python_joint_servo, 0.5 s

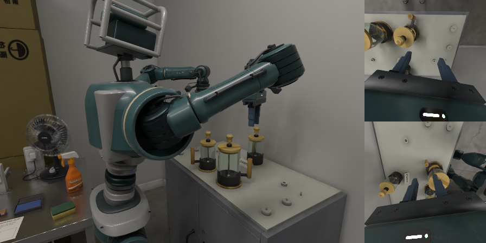R joints 119 26 -107 87 -64 88 125, 486 -107 282, 0 0 -100, -93 -36 0, 37. L joints 118 44 -105 102 -69 91 43, 446 192 268, -1 -1 -100, 21 98 -1, 68. Torso joints 483. Base. Camera -146 -695 487, 46 86 -23, 88 -48 -2
right.servo_j([2.069, 0.454, -1.867, 1.512, -1.124, 1.538, 2.182])
right.gripper.move(0.037)
left.servo_j([2.059, 0.764, -1.832, 1.774, -1.205, 1.582, 0.750])
left.gripper.move(0.068)
torso.move(0.483)
base.move(0.000, 0.000, 0.000)

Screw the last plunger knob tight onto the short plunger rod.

left.servo_j([2.054, 0.794, -1.837, 1.763, -1.221, 1.592, 0.711])
left.gripper.move(0.070)
